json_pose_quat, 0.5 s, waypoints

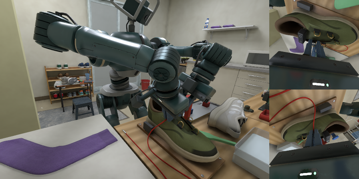R 484 -139 917, -21 47 -86, -97 1 24, 5. L 488 -101 930, -23 -38 -90, 97 -1 -25, 16. Base. Camera 722 -453 1129, -77 55 -31, 57 82 5
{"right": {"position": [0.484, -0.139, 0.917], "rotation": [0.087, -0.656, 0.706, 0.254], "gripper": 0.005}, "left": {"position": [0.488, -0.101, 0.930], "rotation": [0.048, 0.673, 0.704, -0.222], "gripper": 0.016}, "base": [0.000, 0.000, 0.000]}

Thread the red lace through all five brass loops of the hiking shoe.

{"right": {"position": [0.485, -0.136, 0.919], "rotation": [0.088, -0.656, 0.705, 0.254], "gripper": 0.000}, "left": {"position": [0.488, -0.102, 0.927], "gripper": 0.000}}
